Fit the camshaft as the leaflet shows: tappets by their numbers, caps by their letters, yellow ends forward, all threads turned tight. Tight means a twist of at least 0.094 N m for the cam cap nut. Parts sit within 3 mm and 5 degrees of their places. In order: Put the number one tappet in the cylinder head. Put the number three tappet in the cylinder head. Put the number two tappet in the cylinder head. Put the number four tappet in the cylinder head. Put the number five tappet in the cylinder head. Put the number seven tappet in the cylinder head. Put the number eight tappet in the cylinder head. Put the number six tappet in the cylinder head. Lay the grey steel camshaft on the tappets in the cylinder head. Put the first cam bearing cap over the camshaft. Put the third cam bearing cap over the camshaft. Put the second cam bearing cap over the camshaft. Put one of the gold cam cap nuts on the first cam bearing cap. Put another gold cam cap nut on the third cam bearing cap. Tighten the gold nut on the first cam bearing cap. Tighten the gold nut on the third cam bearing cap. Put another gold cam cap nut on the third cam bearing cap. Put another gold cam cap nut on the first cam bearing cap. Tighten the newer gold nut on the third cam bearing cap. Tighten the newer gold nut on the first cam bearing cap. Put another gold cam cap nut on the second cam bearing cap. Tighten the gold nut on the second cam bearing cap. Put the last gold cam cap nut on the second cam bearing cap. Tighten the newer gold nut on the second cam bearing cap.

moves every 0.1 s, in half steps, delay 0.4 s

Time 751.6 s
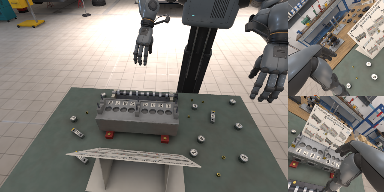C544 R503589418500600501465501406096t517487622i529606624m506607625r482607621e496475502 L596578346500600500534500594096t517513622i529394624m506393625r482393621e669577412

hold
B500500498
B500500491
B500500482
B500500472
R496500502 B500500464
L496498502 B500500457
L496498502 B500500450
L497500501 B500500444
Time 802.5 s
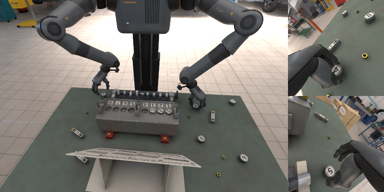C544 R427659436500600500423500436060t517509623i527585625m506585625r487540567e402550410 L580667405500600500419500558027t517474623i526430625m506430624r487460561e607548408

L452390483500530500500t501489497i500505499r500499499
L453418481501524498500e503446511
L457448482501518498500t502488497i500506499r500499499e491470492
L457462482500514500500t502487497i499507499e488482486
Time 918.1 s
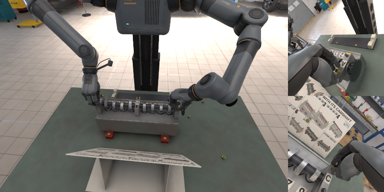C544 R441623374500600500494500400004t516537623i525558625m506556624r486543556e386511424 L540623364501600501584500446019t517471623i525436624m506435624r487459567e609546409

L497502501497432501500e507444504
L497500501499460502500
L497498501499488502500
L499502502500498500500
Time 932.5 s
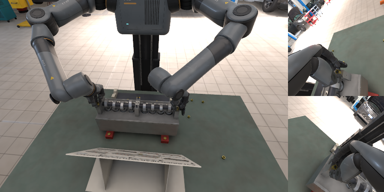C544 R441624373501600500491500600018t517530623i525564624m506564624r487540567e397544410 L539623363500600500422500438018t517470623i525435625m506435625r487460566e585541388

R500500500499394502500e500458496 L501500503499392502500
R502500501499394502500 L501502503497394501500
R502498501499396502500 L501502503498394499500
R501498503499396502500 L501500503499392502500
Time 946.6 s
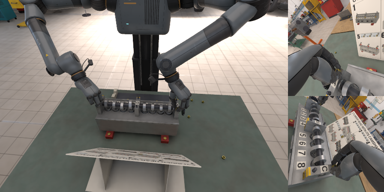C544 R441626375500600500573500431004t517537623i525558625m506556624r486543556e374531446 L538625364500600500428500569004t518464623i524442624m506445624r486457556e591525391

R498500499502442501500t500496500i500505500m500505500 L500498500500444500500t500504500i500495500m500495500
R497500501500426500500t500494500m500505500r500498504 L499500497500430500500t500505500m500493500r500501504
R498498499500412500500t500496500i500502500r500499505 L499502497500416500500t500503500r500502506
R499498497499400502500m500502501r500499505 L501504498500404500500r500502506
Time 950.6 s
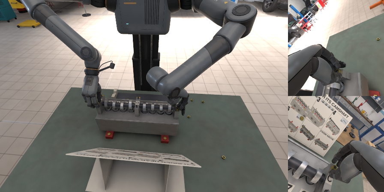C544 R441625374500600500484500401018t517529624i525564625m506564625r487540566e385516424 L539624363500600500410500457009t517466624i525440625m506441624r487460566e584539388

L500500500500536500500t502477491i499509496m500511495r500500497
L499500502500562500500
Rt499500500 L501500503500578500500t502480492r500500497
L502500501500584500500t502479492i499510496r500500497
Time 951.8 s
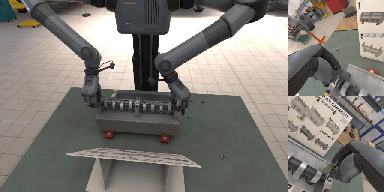C544 R441625374500600500484500401018t516529624i525564625m506564625r487540566e385516424 L538624364500600500427500569001t520462623i524442625m506446623r487460559e590527390

L505508499t503481491r500499499
R503500499500508500500t500506500i500495500m500495500 Lt502484493i499511496m500502499r500499500
R503500499500522500500 L505508499500496500500t501497498i500503498m500495501r500501504
R502500497502524501500i500495500m500494500 L505508499500494500500t500512502i501494500m500487503r500503507
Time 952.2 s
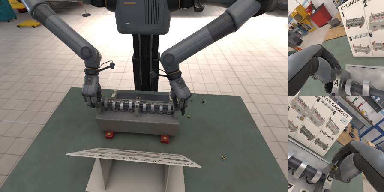C544 R441625374500600499484500401018t516529624i525564625m506564625r487540566e385516424 L538623364500600500444500583000t517454620i524444624m506452620r487458557e594523393

R502500497502514501500t501501500i500499500m500499500 L505508499502494501500t499518503i501490501m500487504r500501506
R501500498500506500500t501505498i500498499m500499499r500500499 L504506498503494499500t499517503i501489501m500485504r500500506
R501500498500506500500m500499499r500500497 L503506499501494498500t499515503m500486505r500500504
R501500498500510500500t501506498i500497499m500498499 Lt500505500i500498500m500484505
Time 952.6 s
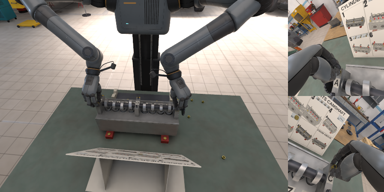C544 R441625374500600499474500403010t516534624i525560625m506560625r487540566e385517423 L538623364500600499444501583000t517455621i524444624m506450620r487459559e595523393

R499500497500516500500r500500497 Lt500501500m500486505
R499500497500540500500r500500497 Lt500498500m500499501
R500500496500574500500t501507498i500497499m500498499 Li500501500m500504499
R500500496500594500500t501508498r500500497 Lt500499500
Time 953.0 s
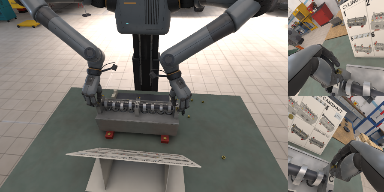C544 R441625374500600500467500406007t517535623i525559624m506558624r487540564e386518421 L538623364501600500441501581021t517473624i525434624m506437623r487460566e594523393

R499500497500602500500t502509498i500496499m500498499
R498500496500604500500t502510497m500497499r500501497
R498500496501604498500t502511497i500495499e536540470
R498500496501604498500r500501498
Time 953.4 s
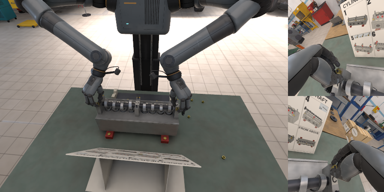C544 R442625374500600500433500426006t516535623i525558624m506557624r487540561e390522416 L538624364501600500441501581022t517472624i525434624m506433625r487460567e594523393

R497500498500604500500t503511497m500496499r500501499
R497500498500602500500m500496498r500501499
R497500498501602498500i500495498r500501499
R496500500501604498500
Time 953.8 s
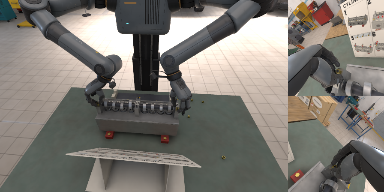C544 R442625374501600500400501504005t516536623i524558624m506557624r487542558e399534407 L539624364500600500441500581021t517472624i525434624m506434624r487460567e594523392

R496500500501604498500
R496500500501604498500
R495500501500604500500
R495500501500604500500
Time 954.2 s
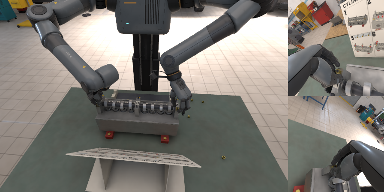C544 R441625373500600500425500566004t517536623i524558624m506556624r486543557e401541406 L539624364500600500441500581021t517472624i525434624m506434624r487460567e594523392

R496500502499604497500
R496500502499604497500
R496500502501602498500
R496500502501602498500
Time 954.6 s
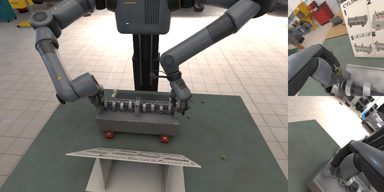C544 R441625374500600500493500600004t517536623i524558624m506556624r486543556e398547410 L538624364500600500441500581021t517472624i525434624m506434624r487460567e594523392

R498500503498604499500
R498498503498582499500
R499498502499540497500
hold
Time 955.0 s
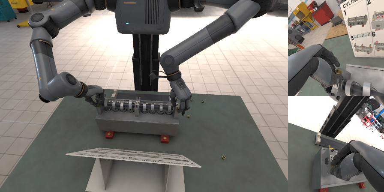C544 R441626374500600500572500569004t517536623i524558624m506557624r486543556e387550424 L538624364500600500441500581021t517472624i525434624m506434624r487460567e594523392

hold
Rt502508498i500496499 L509480496500498500500t500502500i500498500m500498500
R500498500500498500500t501503499i500499499m500498499 L522464490500496500500
R499496502499494502500t500499500i500501500m500501500 L554478476500494500500
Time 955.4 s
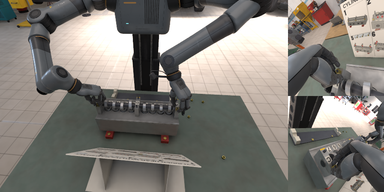C544 R441625374500600500592500538004t516536623i524558624m506558624r486543556e382550433 L538624364501600500441500581021t517472624i525434624m506434624r487460567e594523392

R500496500499484502500t500499500i500501500m500502500 L585502459500490500500
R500496500500454500500t500498500i500501500m500502500 L600524450500488500500
R501498498500424500500t500497500i500502500m500502500 L597540446499488502500e525504524
R499500497501410503500t500496500i500504500m500503500e544498433 L591556445500486500500
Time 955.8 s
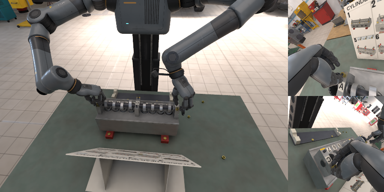C544 R441625374500600500592500540006t516536623i525559624m506558624r486543556e382550433 L542619362500600500439500579024t517473624i525433624m506433624r487460567e596520394

R499502497501406503500i500503500 L582564444500486500500
R499502497501406503500t501497500m500502500r500499503 L575574444500488500500
R501504498499414502500i500501500r500498506 L569578446500488500500
R501502498499446502500i500501500m500501500r500497507 L566582448498486499500
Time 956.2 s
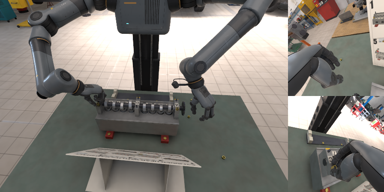C544 R441625374500600499561500579012t516533623i525562624m506562624r486543556e388550422 L565628349500600500431500572025t517474624i525433624m506432624r487460567e604521402

Rr500499506 L562584451497486501500
Rt500499500r500500504 L553578454497488501500
R499500502r500500503 L544568461498490499500
L532556473498494499500
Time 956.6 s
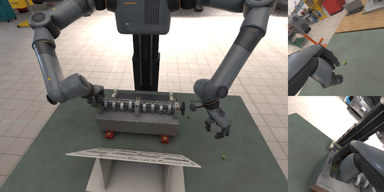C544 R441625373501600499509500600017t516530623i525563624m506564624r487541561e395549414 L579643338500600501425500566025t517474624i525432624m506432624r487460567e603528399

L520544482500494500500
L510524492
hold
hold
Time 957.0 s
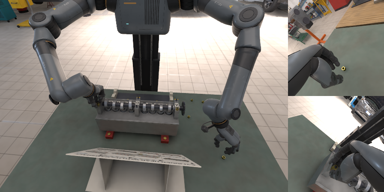C544 R441625373500600499506501600018t516529623i525564624m506564624r487540566e396548413 L591659329500600501420500560025t517474624i525432624m506432624r487460567e596542396

hold
hold
hold
R502500501500490500500t500504500i500496500m500495500
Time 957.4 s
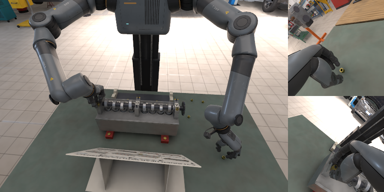C544 R441625374500600500506500600018t516529623i525564624m506564624r487540567e396548413 L593664327500600501418500558025t517474624i525432624m506432624r487460567e593548395

R502500501500482500500
R502500501500488500500t500504500i500496500m500495500
R500500500500498500500t500504500i500496500m500495500
R500500500500504500500i500496500m500495500
R500500500500508500500t500504500i500495500m500500499
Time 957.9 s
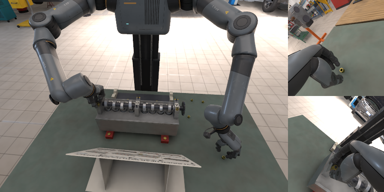C544 R441625374500600500503500600017t516530623i525563624m506563624r487540567e396548412 L593663327500600501418500558025t517474624i525432624m506432624r487460567e593548395

R500500500500514500500t501505498i500498499m500497498
R500500500500524500500t502516494i499493497m500492496r500500498
R499500502500550500500t503520492i499491495m500490495r500500497
R499500502501578498500i499491496m500491496
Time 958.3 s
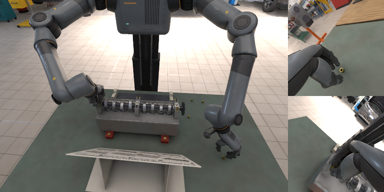C544 R441625374500600500499500600007t516534624i525559625m506558625r487540567e397548412 L593663327500600501418500558025t517474624i525432624m506432624r487460567e593547395

R498498503501590498500i499491496r500500497
R498498503498592499500t502519493i499490497m500491496r500500497
R501498503498590499500t503522491i499489496m500489495r500500497
R501498503501590498500t504525490i499487496m500487494r500500497
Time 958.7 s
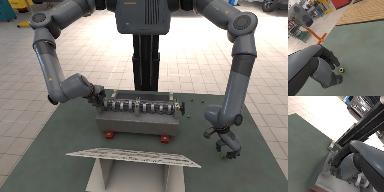C544 R441626374500600500529500596003t517537623i524557624m506556624r487540564e392550417 L593664327500600501418500558025t517474624i525432624m506432624r487460567e593548395

R502498501501592498500t506526488i499487495m500486493r500500497
R502498501498586499500
R500498500498552499500r500501498
R501500498501518498500
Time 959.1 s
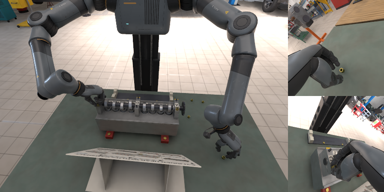C544 R441625374500600500584500555003t514537623i524557624m506557624r487540561e383550430 L593663327500600501418500558025t517474624i525432624m506432624r487460567e593548395

Rt510525489m500483491r500501499
R501502498500500500500
Rm500484491r500501499
Rt506519492i499491496m500489494
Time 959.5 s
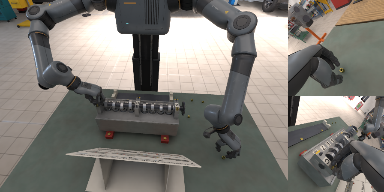C544 R441625375500600500600500508003t512538622i524556624m506558625r487541558e378547439 L593663328500600500418500558025t517474624i525432624m506432624r487460567e593547395

Rt499501499i500499499m500502501
R498508503500496500500t497494502i500502501m500507503r500499501
R498508503500494500500t497493502i500503501m500508503
Rt497492502i500504501m500508503
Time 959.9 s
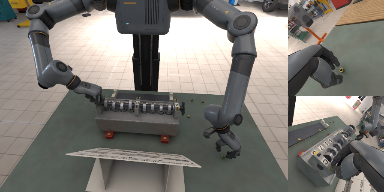C544 R441624374500600500600500507000t517543621i524554623m506551622r487541557e378547439 L593663327500600500418500558025t517474624i525432624m506432624r487460567e593547395

R497508501502496501500t498492501i500504500m500506501
Rt499488502i501506500m500508500r500500501
R497506501500496500500t501485503i501506501r500499505
Rt502486502i500505500r500499506
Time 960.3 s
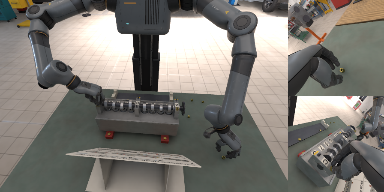C544 R441624374501600499600500509000t515541621i524556624m506557624r487541557e378547439 L593663327500600500418500558025t517474624i525432624m506432624r487460567e593548395

R500500500t502496501i500503500r500499506
Rt501501500r500500504
Rt501503500
Rr500501502
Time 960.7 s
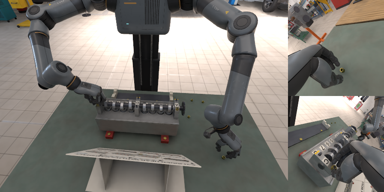C544 R441625374500600500599500511016t514531623i525562624m506564625r487541559e378547439 L593664327500600501418500558025t517474624i525432624m506432624r487460567e593548395

R497488501t501495500i501507500m500506500 L503506495500504500500
R495464501t500489500i501512500m500511500r500500501 L509516489500512500500
R470452499500498500500t500484500i502516500m500516500 L510522487500516500500
R433460500500496500500t500482500i502517500m500517500 L510528492497512501500
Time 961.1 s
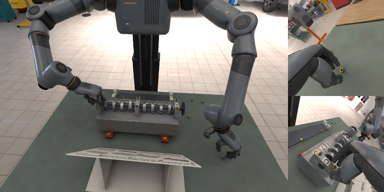C544 R441625374500600500599500512022t516527623i525565624m506566625r487540565e378548439 L593663327500600501418500558025t517474624i525432624m506432624r487460567e593547395

R401480499502494501500t500484500i501515500m500515500 L505528496497506501500
R384500499502492501500 L500522500500502500500
R378512498500492500500 L497514501
R380520499500494500500
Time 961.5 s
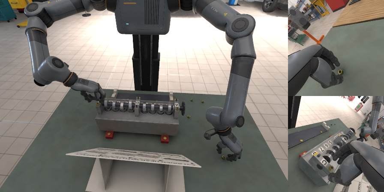C544 R438619374500600500599500512042t517518624i526576624m506576625r487540567e377544440 L594666325500600501423500564025t517474624i525432624m506432624r487460567e592550395

R384522496499494502500 L500506500
R385526497501492503500
R391528496502494501500
R404528494502494501500
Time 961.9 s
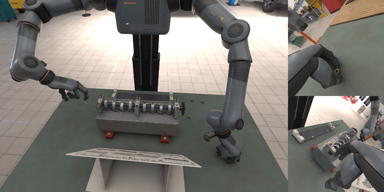C544 R411618374501600500598499518072t517502624i528591624m506591625r487540567e375541446 L595671325500600500425500566025t516474624i525433624m506432624r487460567e590554395

R421526495501494503500
R445524498 Lt501501500
R469518498
R489510498 Lt502501500
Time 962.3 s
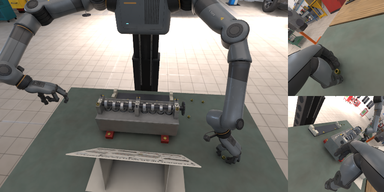C544 R386623374501600500597499522073t517502624i528591624m506591625r487540567e377545442 L595671325500600500425500566025t516474623i525433624m506432624r487460567e590554395

hold
hold
L500504500
Lt501496500i500504500m500505500
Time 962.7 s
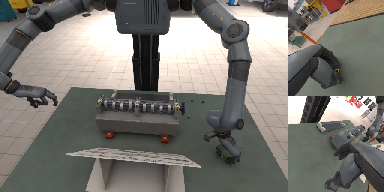C544 R376627374501600500597499525073t517502624i528591624m506591625r487540567e378548439 L595671325500600500425500566025t516474623i525433624m506432624r487460567e590554395

L500502500t500496500
Li500504500
L502502501t500496500i500504500m500505500
Lt500496500i500504500
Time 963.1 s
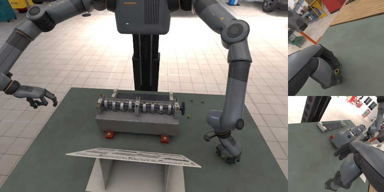C544 R375628374500600500597500525073t517502624i528591624m506591625r487540567e378548439 L595671325500600500425500566025t517474623i525433624m506433624r487460567e590554395

Lt500495500i500504500m500505500
Lt500495500i500505500m500505500
Lt500494500i500504500m500505500
Lt500494500i500505500m500505500
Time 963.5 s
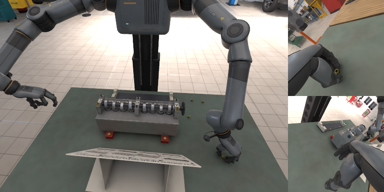C544 R375628374500600500597500525073t517502624i528591624m506591625r487540567e378548439 L595671325500600500425500566017t517472624i525438625m506439624r487460567e590554395

Lt500497500i500505500m500505500
R501500498500498500500 Lt501494498i500501499m500501499
Lt501490497i500503498m500502498r500500498
R501498498500500500500 Lt502485495i500504498m500503497r500500497
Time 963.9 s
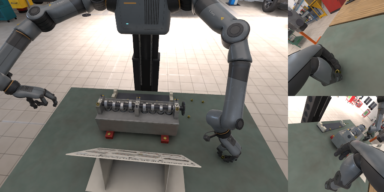C544 R375628374500600500597500525073t517502624i528591624m506591625r487540567e378548439 L595671325500600500425500566008t516469624i524443625m506445625r487460567e590554395

Li500505498m500505497
R500500500 L501488503500496500500i500506498r500500497
L497464505500490500500m500506498r500500497
L483438513498474499500t501489497r500500497
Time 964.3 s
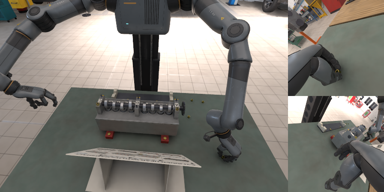C544 R375628374500600500597500525073t517502624i528591624m506591625r487540567e379548438 L595671325500600500425500566005t517466624i524444624m506446624r487460565e590554395

L464418530501454498500r500500497
L450406540501438498500
L443402545500432500500r500499497
L439404548502430501500
